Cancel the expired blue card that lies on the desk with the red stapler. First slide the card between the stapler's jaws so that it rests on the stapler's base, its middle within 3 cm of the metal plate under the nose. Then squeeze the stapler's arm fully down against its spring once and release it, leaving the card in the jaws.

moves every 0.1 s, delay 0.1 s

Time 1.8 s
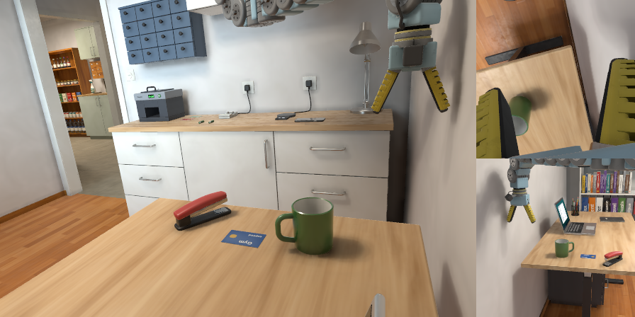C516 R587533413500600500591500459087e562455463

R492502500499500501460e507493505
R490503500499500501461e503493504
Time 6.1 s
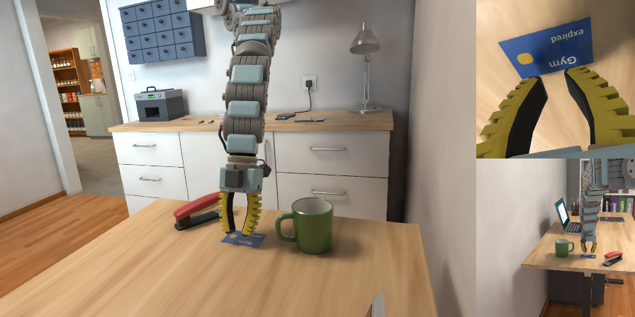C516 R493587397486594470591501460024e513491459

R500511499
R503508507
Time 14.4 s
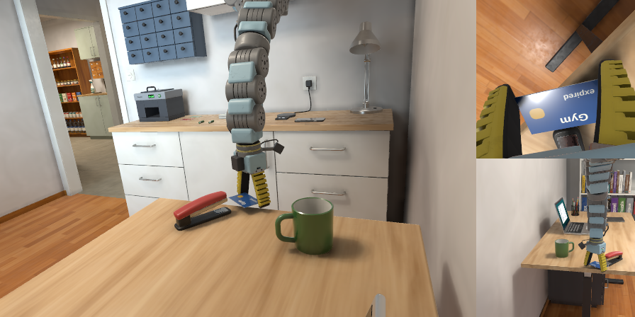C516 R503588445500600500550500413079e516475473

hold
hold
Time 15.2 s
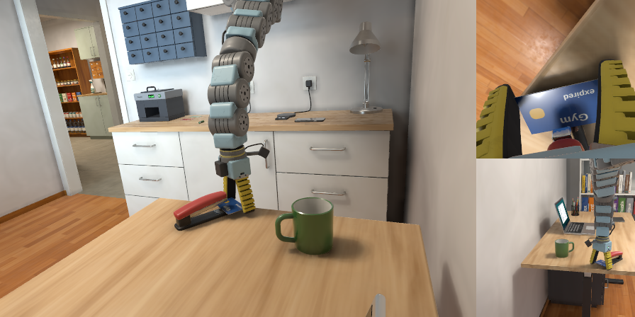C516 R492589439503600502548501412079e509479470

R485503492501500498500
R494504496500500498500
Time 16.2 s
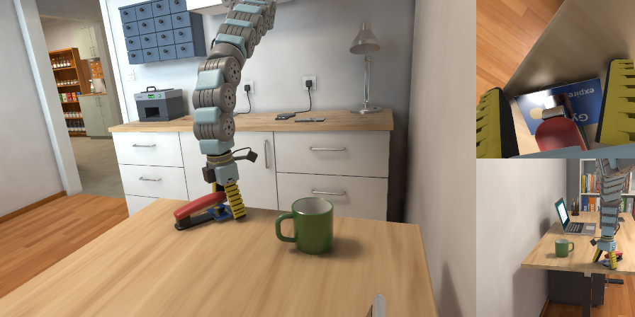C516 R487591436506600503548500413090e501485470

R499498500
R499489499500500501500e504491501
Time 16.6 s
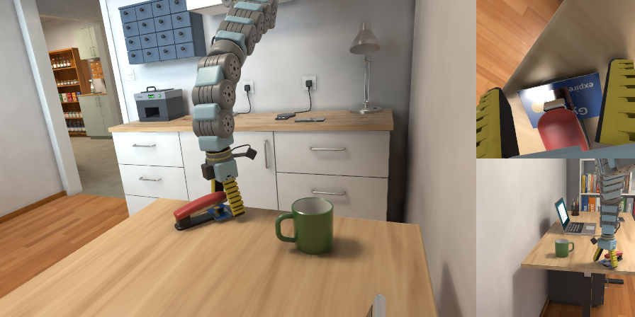C516 R486586437505600502548500412090e503480470

R494464495499499503500e507471502
R489472494499500503500e500475499
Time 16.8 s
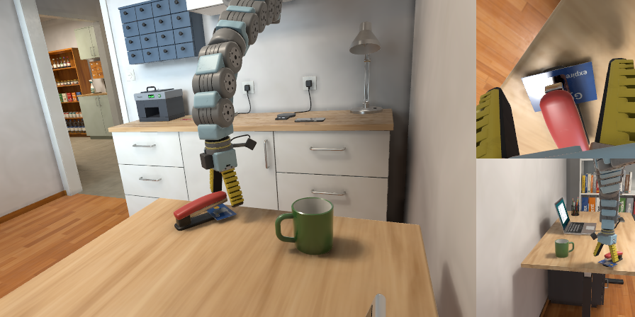C516 R485578436503600501549499413090e504473471

R486483493499500503500e493483495
R490492494e494492495
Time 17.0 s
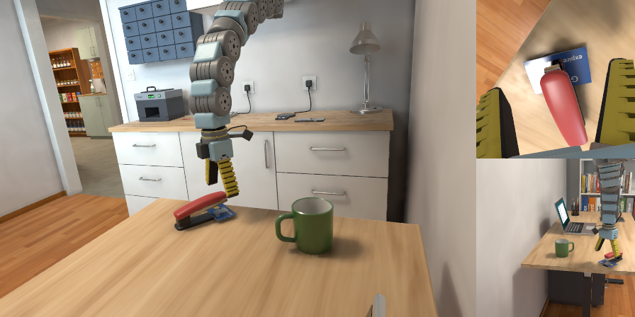C516 R482574434500600499549499413090e503469470

hold
hold
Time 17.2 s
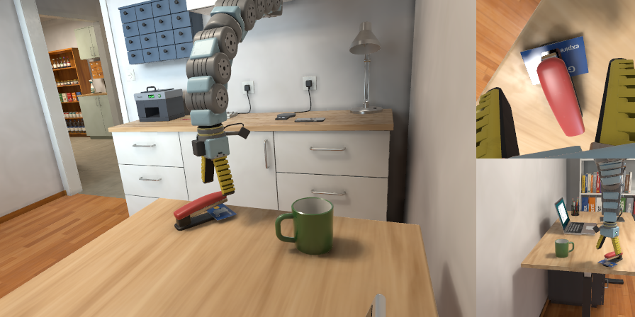C516 R481573433500600500549500413090e502469470

R500500501
hold
hold
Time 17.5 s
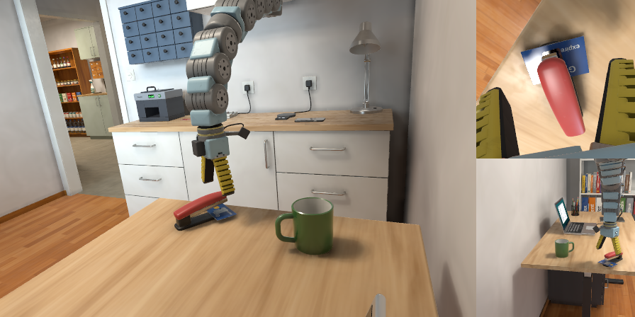C516 R481573434500600500549500413090e502469469

R500500500500500500460
R500500500500500500460
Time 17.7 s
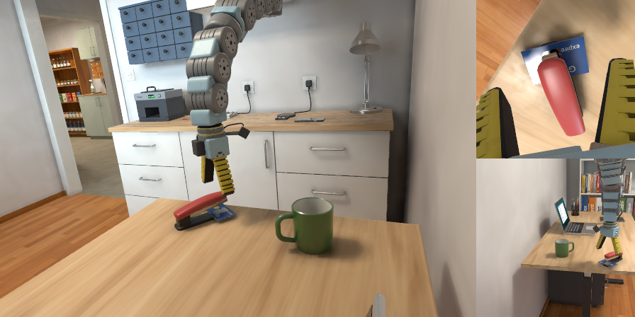C516 R481573434500600500549500413090e502469469

R500500500500500500460
R500500500500500500460
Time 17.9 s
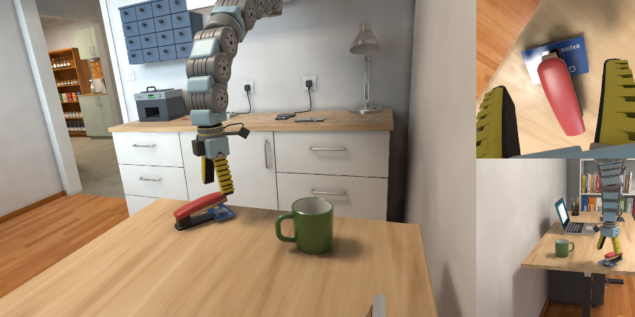C516 R481573434500600500549500413069e502469469

R500500500500500500460
R500500500500500500460
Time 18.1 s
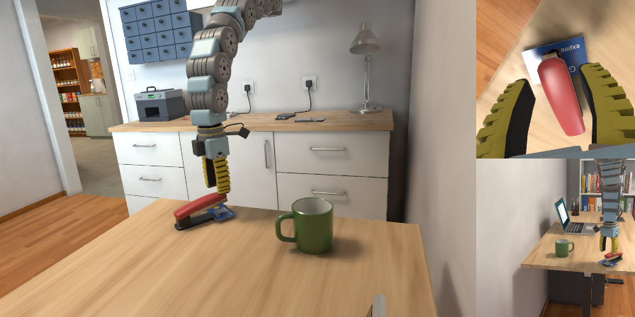C516 R481573434500600500549500413033e502469469

hold
hold
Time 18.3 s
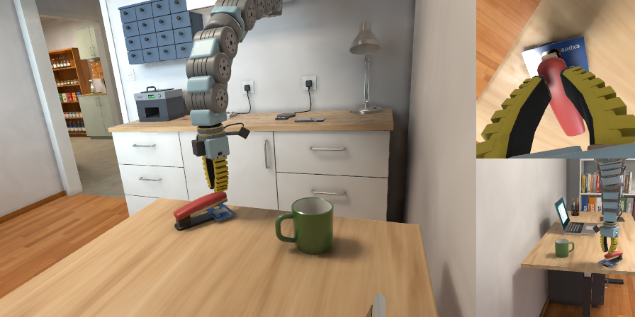C516 R481573434500600500549500413000e502469469

R499504500
R499510500
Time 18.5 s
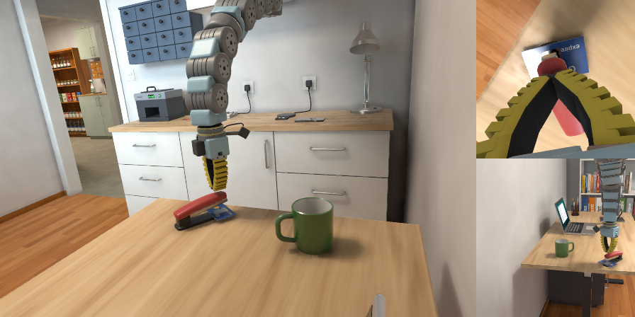C516 R481573434500600500549500413000e502469469

R498513500
R499512499
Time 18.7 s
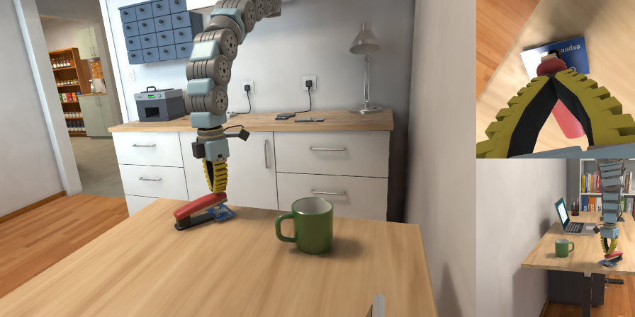C516 R481576434500600500549500413000e501472469

R500510499
R500510500
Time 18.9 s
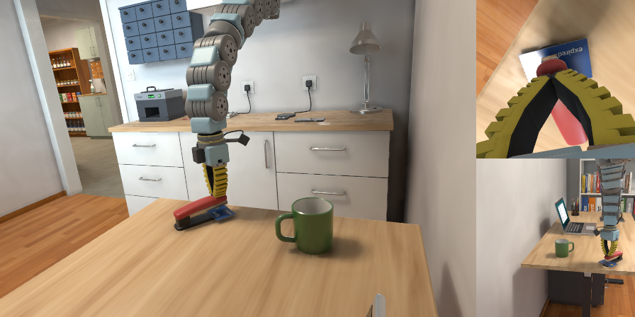C516 R481578433500600500549500413000e501473469

R500508500
hold
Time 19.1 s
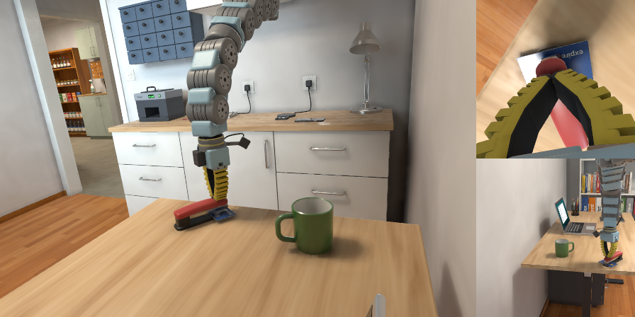C516 R481580433500600500549500413000e501475469

hold
R499504500
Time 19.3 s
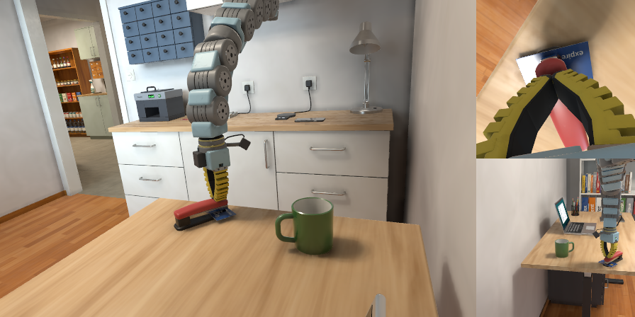C516 R481580433500600500549500413000e501475469

Re501508502
Re503512506
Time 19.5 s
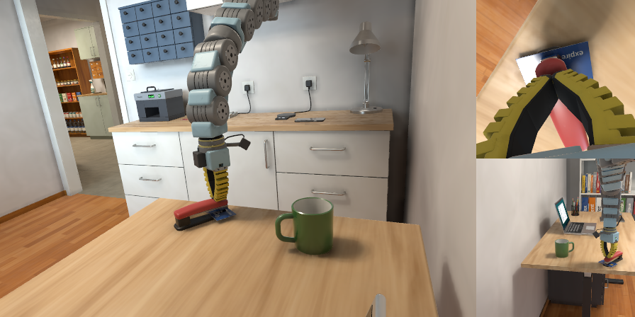C516 R481580433500600500549500413000e501475469

Re504516509
hold
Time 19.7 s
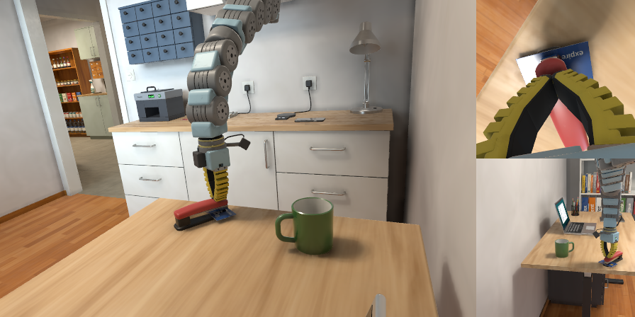C516 R481580433500600500549500413000e502476470

Re501513506
Re501516509
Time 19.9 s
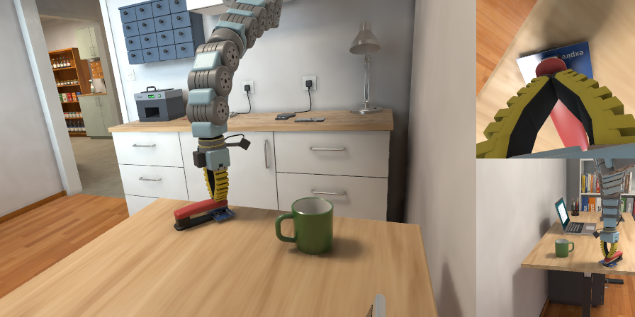C516 R481580433500600500549500413000e503479472

Re500516509
Re499513508
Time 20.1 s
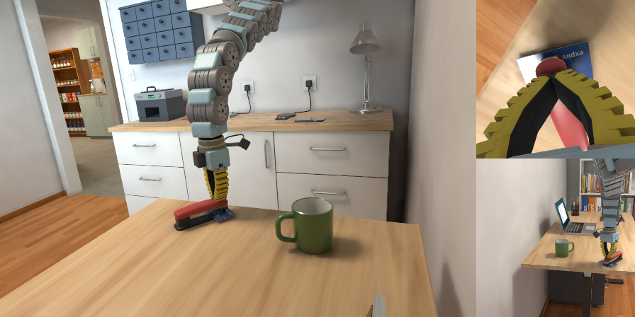C516 R481580433500600500549500413000e503481474

Re497514508
Re496515509
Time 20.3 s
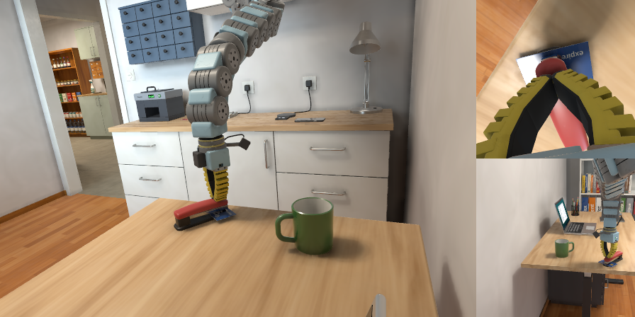C516 R481580433500600500549500413000e503484476

Re495514509
Re494514508
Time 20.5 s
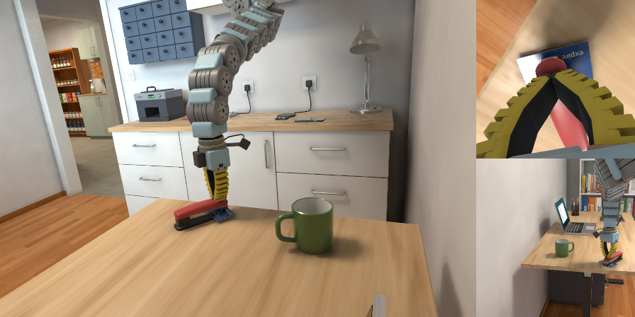C516 R481580433500600500549500413000e503486477

Re493513508
Re491514508
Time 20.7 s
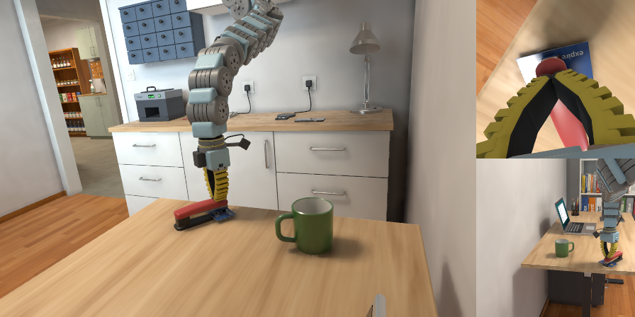C516 R481580433500600500549500413000e502488479

Re490513508
Re489512508
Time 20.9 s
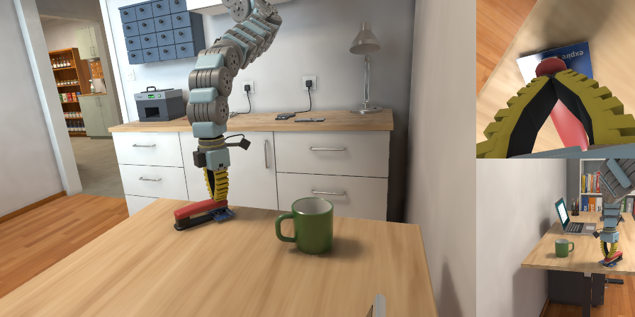C516 R481580433500600500549500413000e500490481

Re488512507
Re487512506
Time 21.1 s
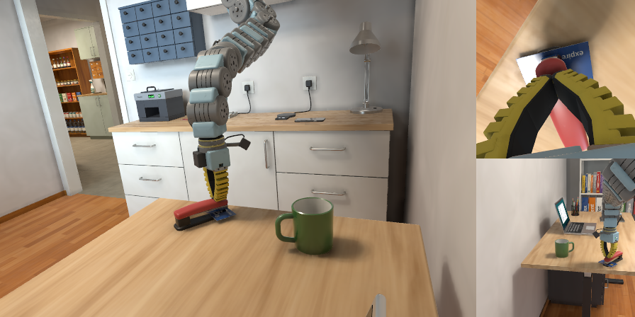C516 R481580433500600500549500413000e497493484

R499504500e487512505
Re487511505
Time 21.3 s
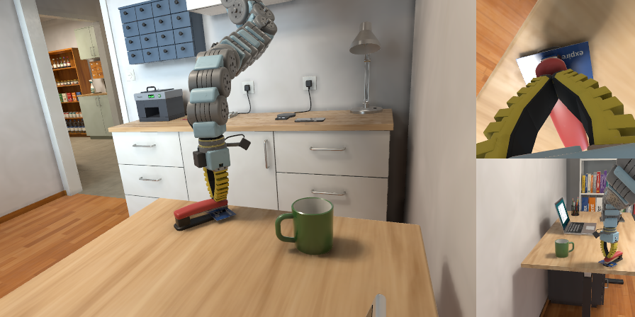C516 R481580433499600500549500413000e496494485

Re488510504
Re489509504
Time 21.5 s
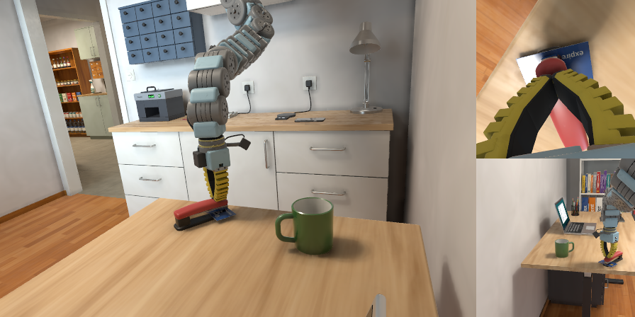C516 R481580433499600500549500413000e492497487

Re490509502
Re490509503
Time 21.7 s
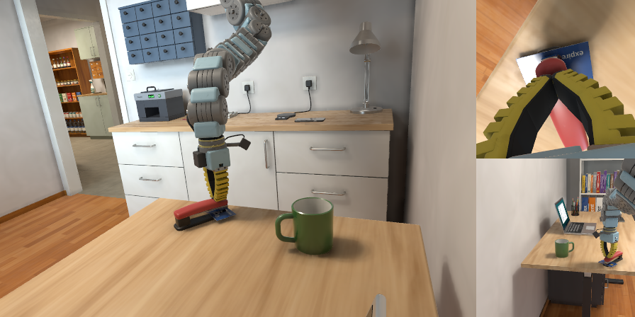C516 R481580433499600500549500413000e491498487

Re491509502
Re493508501
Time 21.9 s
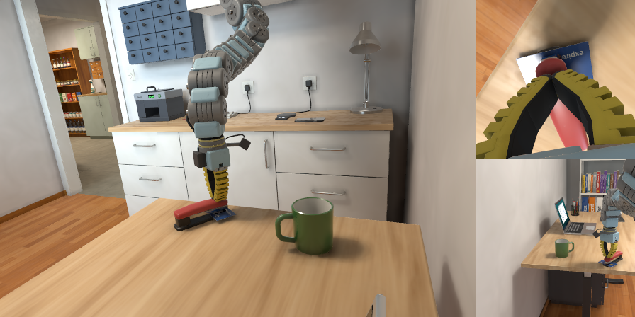C516 R481580433499600500549500413000e488500488

Re495507500
Re495508500
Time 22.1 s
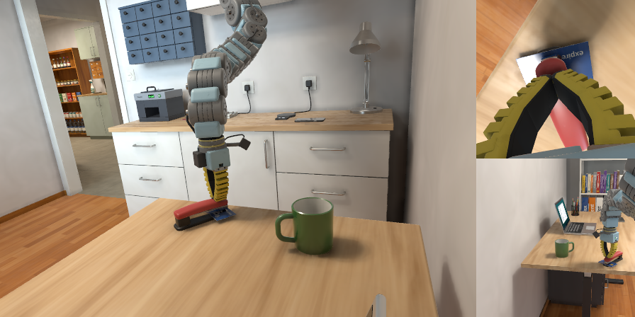C516 R481580433499600500549500413000e486501489

hold
R499504500500500500540e497507500
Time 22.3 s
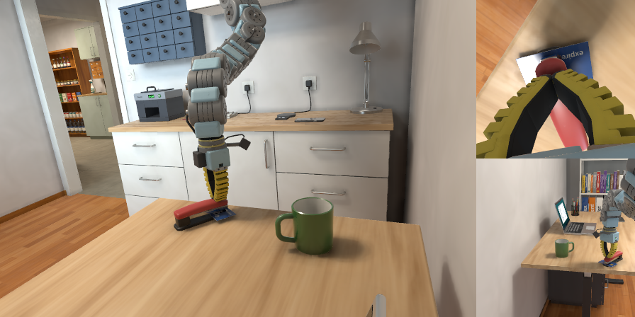C516 R481580433500600500549500413000e486503489

R500497500500500500540e495505501
R499488501500500500540
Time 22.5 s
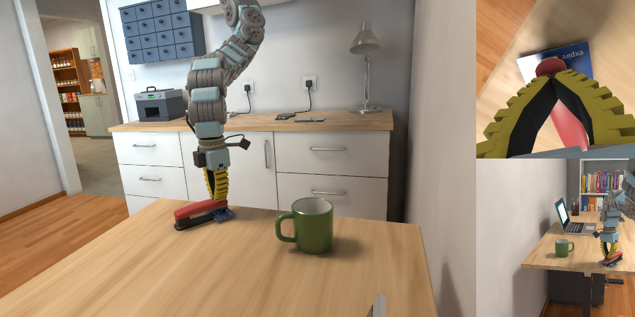C516 R481580433499600500549500413002e485503489

R500477503500500499540
R501470509501500499540
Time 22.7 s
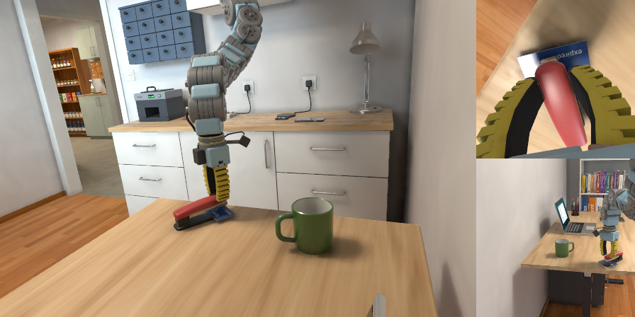C516 R481577433499600500549500413043e484503490

R502468517500500500529
R505471528
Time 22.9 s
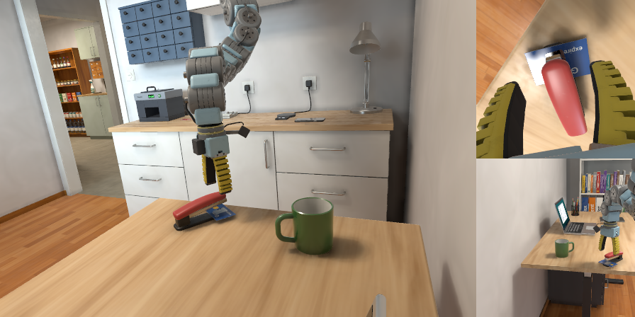C516 R481571435500600500549500413076e480502492

R506474534e472481525
R506475535e471476524
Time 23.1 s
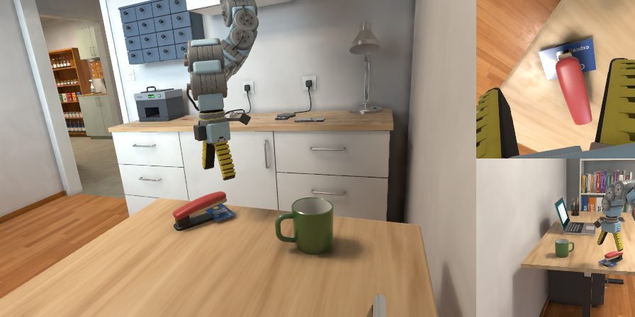C516 R483564441499600499549499413092e475501498

R506475531
R504483524
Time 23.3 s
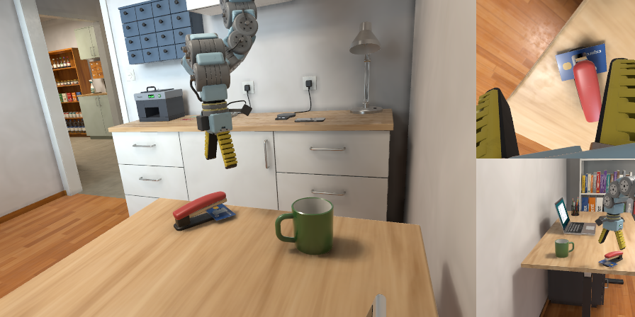C516 R484557451499600498549499413092e467495507

R503490512
R500496505502500499500
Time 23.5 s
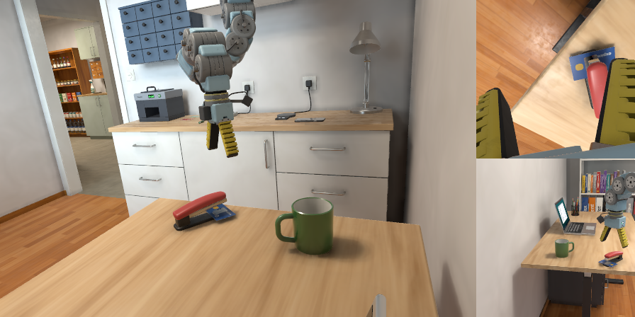C516 R485555454499600498549499413092e465494508

hold
hold
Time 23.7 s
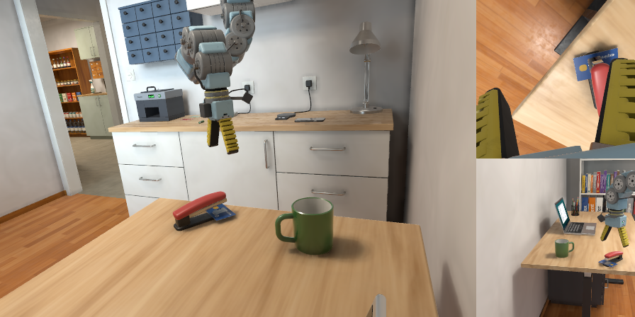C516 R485554456500600500549500413092e465494508

hold
hold
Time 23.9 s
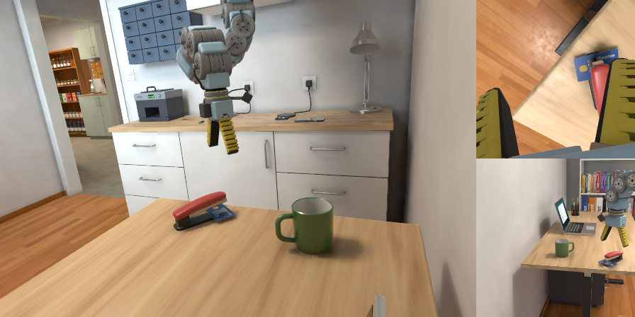C516 R485554456500600500549500413092e465494508

hold
R501499499
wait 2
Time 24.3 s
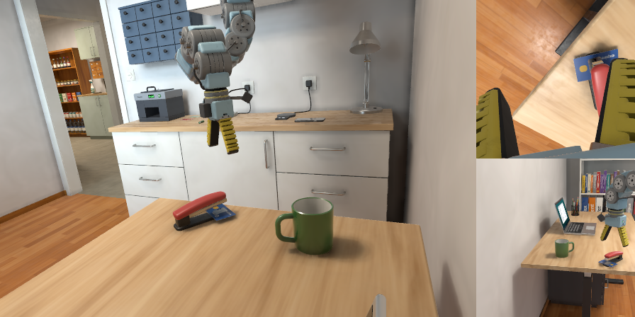C516 R486554455500600500549500413092e465494508

hold
hold
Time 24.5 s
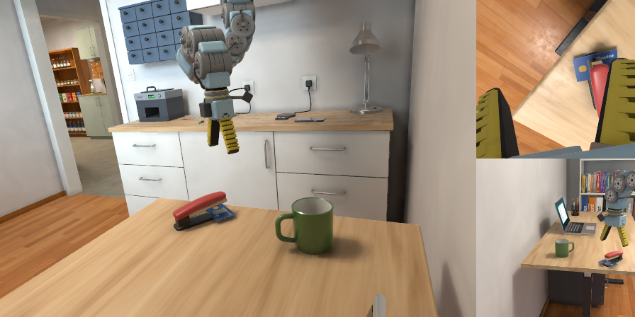C516 R486554455500600500549500413092e465494508

hold
hold
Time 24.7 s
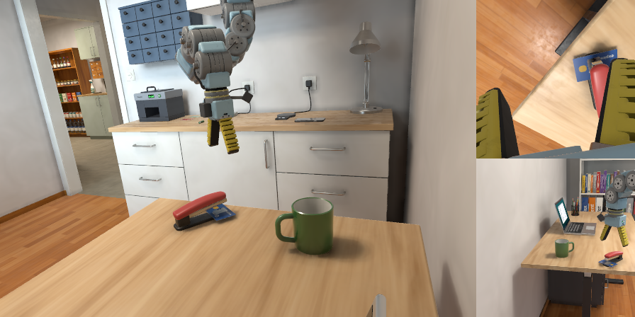C516 R486554455500600500549500413092e465494508

hold
hold
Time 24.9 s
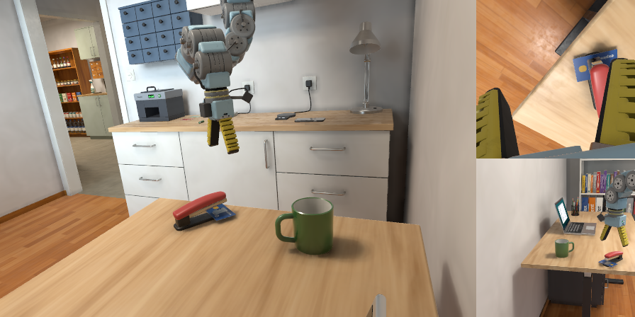C516 R486554455500600500549500413092e465494508

hold
hold
